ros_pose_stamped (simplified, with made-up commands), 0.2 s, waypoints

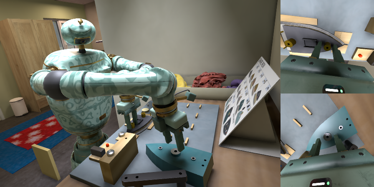R 681 -240 904, 8 15 -99, 87 -50 0, 44. L 438 -105 861, 0 0 -100, -13 -99 -1, 36. Base. Camera 824 -659 1226, -48 82 -31, 88 46 -13
right_pose: {position: {x: 0.6807, y: -0.2401, z: 0.9044}, orientation: {x: -0.863, y: -0.497, z: -0.073, w: 0.044}}
right_gripper: {position: 0.0442}
left_pose: {position: {x: 0.4385, y: -0.1049, z: 0.8610}, orientation: {x: -0.998, y: 0.065, z: -0.001, w: 0.002}}
left_gripper: {position: 0.0362}
base: {forward: 0.0000, left: 0.0000, turn_left: 0.000}

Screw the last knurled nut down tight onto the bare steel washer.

right_pose: {position: {x: 0.6804, y: -0.2399, z: 0.9051}, orientation: {x: -0.863, y: -0.497, z: -0.074, w: 0.044}}
left_pose: {position: {x: 0.4386, y: -0.1062, z: 0.8614}, orientation: {x: -0.925, y: -0.380, z: 0.000, w: 0.003}}
base: {forward: -0.0001, left: 0.0002, turn_left: 0.000}
